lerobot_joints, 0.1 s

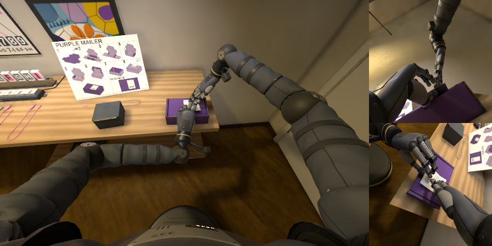R joints 77 19 -72 55 85 -84 -54, 637 -133 889, -1 -36 -93, 6 93 -36, 30, tips 55 104 74, 27 143 96, 4 154 101, -18 145 98, -40 123 85. L joints 49 18 -96 92 -64 -78 110, 576 -38 892, 94 -17 -31, -30 5 -95, 17, tips 15 -29 124, 24 -62 125, 6 -61 125, -10 -40 64, -22 -40 58. Torso joints 656. Base. Head 0 52. Camera 123 -1 1360, 62 0 -79, 0 -100 0
{"right_j1.pos": 77.4, "right_j2.pos": 19.1, "right_j3.pos": -72.4, "right_j4.pos": 55.1, "right_j5.pos": 84.9, "right_j6.pos": -84.1, "right_j7.pos": -53.6, "right_grip.pos": 31, "right_thumb_x.pos": 55.5, "right_thumb_y.pos": 104.0, "right_thumb_z.pos": 74.2, "right_index_x.pos": 27.1, "right_index_y.pos": 143.1, "right_index_z.pos": 96.3, "right_middle_x.pos": 4.5, "right_middle_y.pos": 154.0, "right_middle_z.pos": 100.6, "right_ring_x.pos": -17.7, "right_ring_y.pos": 144.6, "right_ring_z.pos": 97.7, "right_little_x.pos": -39.6, "right_little_y.pos": 123.0, "right_little_z.pos": 85.3, "left_j1.pos": 48.9, "left_j2.pos": 17.9, "left_j3.pos": -95.9, "left_j4.pos": 92.3, "left_j5.pos": -64.5, "left_j6.pos": -78.3, "left_j7.pos": 110.3, "left_grip.pos": 18, "left_thumb_x.pos": 15.1, "left_thumb_y.pos": -29.4, "left_thumb_z.pos": 123.9, "left_index_x.pos": 23.6, "left_index_y.pos": -61.6, "left_index_z.pos": 125.2, "left_middle_x.pos": 5.9, "left_middle_y.pos": -61.3, "left_middle_z.pos": 125.3, "left_ring_x.pos": -9.6, "left_ring_y.pos": -40.1, "left_ring_z.pos": 64.5, "left_little_x.pos": -21.8, "left_little_y.pos": -40.1, "left_little_z.pos": 57.5, "t1.pos": 655.6, "forward.pos": 0.0, "left.pos": 0.0, "turn_left.pos": 0.0, "pan.pos": 0.1, "tilt.pos": 52.0}

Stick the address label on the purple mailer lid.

{"right_j1.pos": 77.7, "right_j2.pos": 17.4, "right_j3.pos": -73.9, "right_j4.pos": 52.9, "right_j5.pos": 83.6, "right_j6.pos": -84.9, "right_j7.pos": -53.1, "right_grip.pos": 28, "right_thumb_x.pos": 55.5, "right_thumb_y.pos": 103.9, "right_thumb_z.pos": 74.2, "right_index_x.pos": 27.1, "right_index_y.pos": 143.1, "right_index_z.pos": 96.3, "right_middle_x.pos": 0.5, "right_middle_y.pos": 149.0, "right_middle_z.pos": 106.6, "right_ring_x.pos": -17.6, "right_ring_y.pos": 144.6, "right_ring_z.pos": 97.7, "right_little_x.pos": -39.5, "right_little_y.pos": 122.5, "right_little_z.pos": 84.7, "left_j1.pos": 48.9, "left_j2.pos": 17.9, "left_j3.pos": -95.9, "left_j4.pos": 92.1, "left_j5.pos": -64.3, "left_j6.pos": -78.1, "left_j7.pos": 110.5, "left_grip.pos": 21, "left_thumb_x.pos": 15.5, "left_thumb_y.pos": -26.7, "left_thumb_z.pos": 124.2, "left_index_x.pos": 23.6, "left_index_y.pos": -61.8, "left_index_z.pos": 125.2, "left_middle_x.pos": 5.9, "left_middle_y.pos": -61.5, "left_middle_z.pos": 125.4, "left_ring_x.pos": -9.6, "left_ring_y.pos": -40.1, "left_ring_z.pos": 65.8, "left_little_x.pos": -21.7, "left_little_y.pos": -40.1, "left_little_z.pos": 57.6, "t1.pos": 655.0, "forward.pos": 0.0, "left.pos": 0.0, "turn_left.pos": 0.0, "pan.pos": -0.1, "tilt.pos": 52.0}
